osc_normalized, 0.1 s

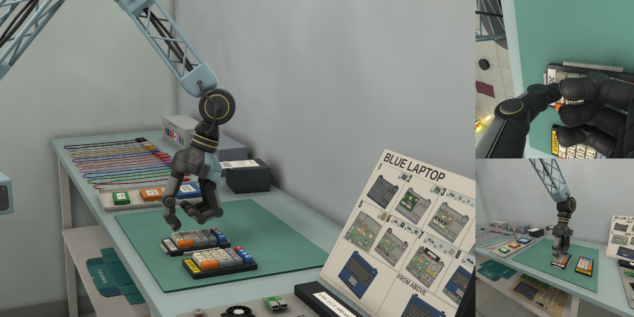R 485 -309 65, -35 9 -93, 90 -24 -36, 0, tips 0 -1 176, 30 14 132, 0 16 133, -30 14 132. Camera -206 -1581 561, 54 81 -24, 83 -56 -1

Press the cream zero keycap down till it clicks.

[0.001, -0.001, -0.003, 0.005, 0.027, -0.001, 1.00, 0.000, 0.000, 0.000, 0.000, 0.000, 0.000, 0.000, 0.000, 0.000, 0.000, 0.000, 0.000]
